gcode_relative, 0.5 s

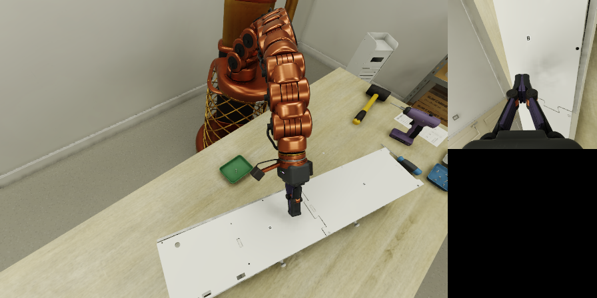R 836 159 949, 61 23 -75, -70 -27 -66, 0. Camera 1049 -35 1475, -59 -1 -81, -10 99 6

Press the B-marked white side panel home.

G91 G1 X-3.5 Y7.4 Z-0.1 A-0.2 B0.6 C0.4 S0.7
